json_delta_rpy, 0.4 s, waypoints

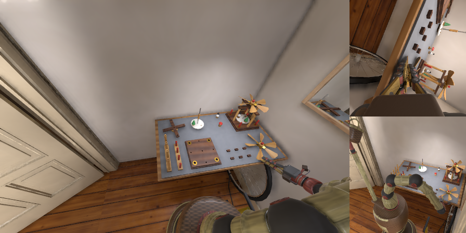R 409 -426 42, 80 34 -49, 29 49 82, 2. Base. Camera 54 186 826, 69 2 -72, 2 -100 0

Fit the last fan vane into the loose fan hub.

{"arm": {"position": {"x": 9.5, "y": -5.1, "z": 0.2}, "rotation": {"roll": -0.1, "pitch": -0.1, "yaw": -0.1}, "grip": 0.00}, "base": {"forward": 0.1, "left": 0.0, "turn_left": 0.0}}
